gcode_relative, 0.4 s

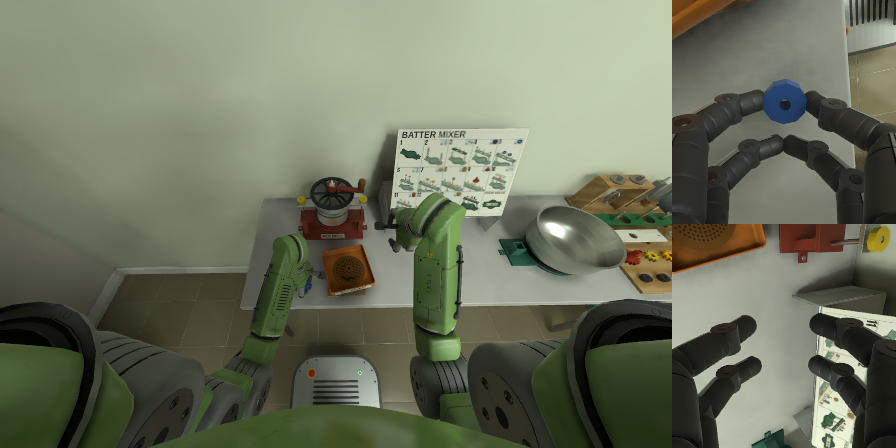R 464 -182 262, 47 2 -88, 88 1 47, 39, tips 18 -28 146, 18 27 146, -18 27 146, -18 -27 146. L 386 116 42, 0 0 -100, -97 25 0, 24, tips 19 20 146, 18 -20 146, -18 -6 142, -18 6 142. Base. Head 0 55. Camera 104 -1 809, 58 0 -82, 0 -100 0

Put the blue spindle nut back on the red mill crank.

T1 G91 G1 X-0.8 Y-0.2 Z0.4
T2 G91 G1 X1.3 Y0.1 Z2.2 A0.0 B0.0 C0.0 S9.7
